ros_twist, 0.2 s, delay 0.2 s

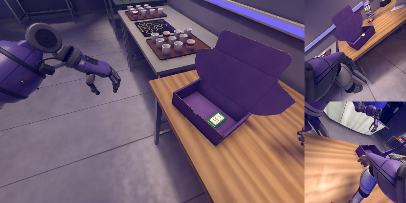R 309 -494 121, -3 -6 -100, 32 94 -6, 96, tips 15 -28 114, 21 121 115, 4 121 115, -13 122 112. L 534 174 126, 0 1 -100, -29 96 1, 47, tips 15 -15 124, 21 -78 126, 4 -78 125, -13 -79 121. Base. Head 0 49. Camera 180 0 473, 65 0 -76, 0 -100 0

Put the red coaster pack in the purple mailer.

right_twist: {linear: {x: 0.000, y: -0.165, z: -0.105}, angular: {x: 0.09, y: -0.24, z: 0.24}}
right_gripper: {position: 0.096}
right_thumb: {thumb_x: 0.000, thumb_y: 0.000, thumb_z: 0.000}
right_index: {index_x: 0.000, index_y: 0.000, index_z: 0.000}
right_middle: {middle_x: 0.000, middle_y: 0.000, middle_z: 0.000}
right_ring: {ring_x: 0.000, ring_y: 0.000, ring_z: 0.000}
left_twist: {linear: {x: 0.000, y: 0.000, z: 0.000}, angular: {x: 0.00, y: 0.00, z: 0.00}}
left_gripper: {position: 0.047}
left_thumb: {thumb_x: 0.000, thumb_y: 0.000, thumb_z: 0.000}
left_index: {index_x: 0.000, index_y: 0.000, index_z: 0.000}
left_middle: {middle_x: 0.000, middle_y: 0.000, middle_z: 0.000}
left_ring: {ring_x: 0.000, ring_y: 0.000, ring_z: 0.000}
cmd_vel: {linear: {x: 0.000, y: 0.000}, angular: {z: 0.00}}
head: {pan: 0.00, tilt: 0.00}
